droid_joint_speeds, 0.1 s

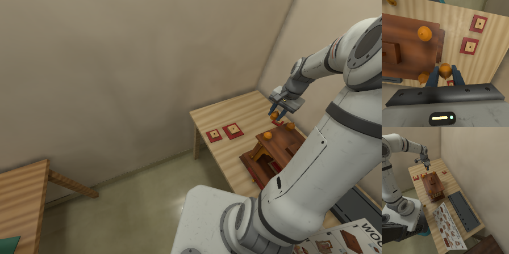R joints 10 17 112 0 51 27, 516 -80 311, 0 0 -100, 61 79 0, 31. Torso joints 537. Base. Camera -6 169 819, 57 15 -81, 26 -97 0

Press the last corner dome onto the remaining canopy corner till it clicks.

[0.52, -0.27, 0.11, 0.00, 0.16, -0.52, 1.00, 0.000, 0.000, 0.000, 0.00]
